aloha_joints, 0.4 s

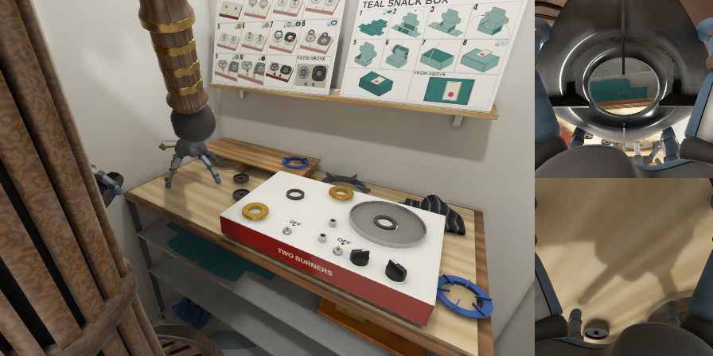R joints -4 18 -25 70 7 -86 54, 618 -28 826, 0 0 -100, 89 -45 0, 195, tips 0 -137 159, 138 0 162, 0 138 162, -138 0 162. L joints -5 -49 -6 138 0 -81 -71, 219 166 944, 14 -10 -98, -17 98 -13, 195, tips 0 126 167, 127 0 167, 0 -127 167, -127 0 167. Torso joints 614. Base. Camera -374 -473 1362, 88 11 -47, 12 -99 -1
[-0.086, -0.854, -0.110, 2.415, -0.005, -1.406, -1.239, 1.00, 0.000, 0.126, 0.167, 0.127, 0.000, 0.167, 0.000, -0.127, 0.167, -0.127, 0.000, 0.167, -0.071, 0.310, -0.430, 1.221, 0.130, -1.504, 0.937, 1.00, 0.000, -0.137, 0.159, 0.138, 0.000, 0.162, 0.000, 0.138, 0.162, -0.138, 0.000, 0.162, 0.614, 0.000, 0.000, 0.000]

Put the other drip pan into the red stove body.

[-0.087, -0.854, -0.110, 2.417, -0.005, -1.408, -1.239, 1.00, -0.006, 0.084, 0.178, 0.060, -0.001, 0.180, 0.001, -0.061, 0.179, -0.064, -0.001, 0.179, -0.073, 0.304, -0.430, 1.208, 0.128, -1.483, 0.937, 1.00, 0.000, -0.137, 0.159, 0.138, 0.000, 0.162, 0.000, 0.138, 0.162, -0.138, 0.000, 0.162, 0.614, 0.000, 0.000, 0.000]
